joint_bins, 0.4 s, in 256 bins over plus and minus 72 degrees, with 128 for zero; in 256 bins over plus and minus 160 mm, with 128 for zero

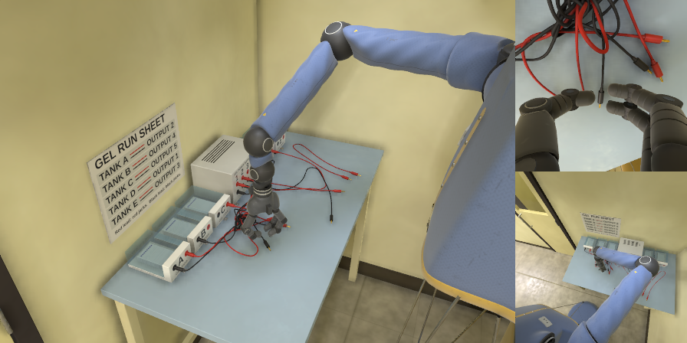R joints 87 25 -120 102 -60 -9 -72, 681 -87 39, -1 0 -100, -54 -84 0, 17, tips 0 -21 158, 15 19 160, -15 19 160. Torso joints 908. Base. Camera 136 843 1016, 43 -71 -55, -86 -51 -2

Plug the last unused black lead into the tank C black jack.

128 128 128 128 128 128 127 29 128 128 128 128 128 128 128 128 128 128 128 128 128
